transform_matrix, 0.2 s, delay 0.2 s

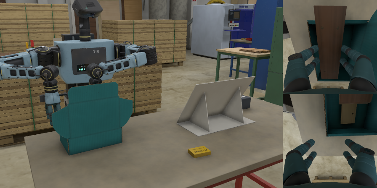R 330 -251 925, 0 0 -100, 100 1 0, 74, tips 19 -45 131, 19 45 131, -19 45 131, -19 -45 131. L 377 -54 923, -1 2 -100, 100 1 -1, 53, tips 19 34 131, 19 -35 131, -19 -35 131, -19 34 131. Base. Camera 1554 -426 1388, -85 44 -28, 46 89 0
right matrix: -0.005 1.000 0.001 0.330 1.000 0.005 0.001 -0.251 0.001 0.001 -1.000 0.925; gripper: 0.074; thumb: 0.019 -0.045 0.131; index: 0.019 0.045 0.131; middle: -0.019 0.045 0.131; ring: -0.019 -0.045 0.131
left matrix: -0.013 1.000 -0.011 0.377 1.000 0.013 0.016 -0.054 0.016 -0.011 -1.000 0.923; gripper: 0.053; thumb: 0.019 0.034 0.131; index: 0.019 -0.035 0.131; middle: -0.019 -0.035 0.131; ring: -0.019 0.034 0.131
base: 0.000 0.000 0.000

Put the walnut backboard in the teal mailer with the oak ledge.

right matrix: -0.005 1.000 0.002 0.330 1.000 0.005 0.003 -0.251 0.003 0.002 -1.000 0.925
left matrix: -0.021 1.000 -0.003 0.401 1.000 0.021 -0.001 -0.099 0.000 -0.003 -1.000 0.909; gripper: 0.038; thumb: 0.019 0.024 0.129; index: 0.019 -0.017 0.128; middle: -0.019 -0.017 0.128; ring: -0.019 0.017 0.128
